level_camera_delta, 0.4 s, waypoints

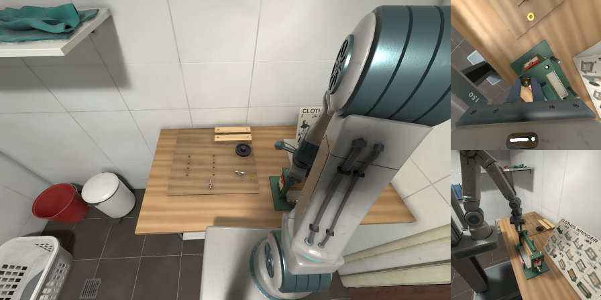R 251 608 339, 0 100 1, 49 0 87, 21. Base. Camera 1567, 0 78 62, 100 0 0

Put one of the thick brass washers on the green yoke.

R500505500500500500479
